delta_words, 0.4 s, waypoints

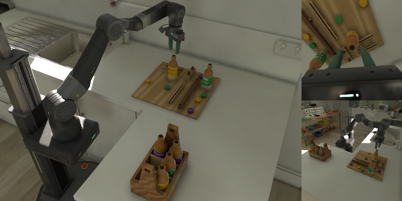R 129 808 1369, 0 100 0, -59 0 81, 48. Camera 1924, 0 65 76, 100 0 0

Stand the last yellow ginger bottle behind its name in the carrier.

R right 1 down 56 away 2
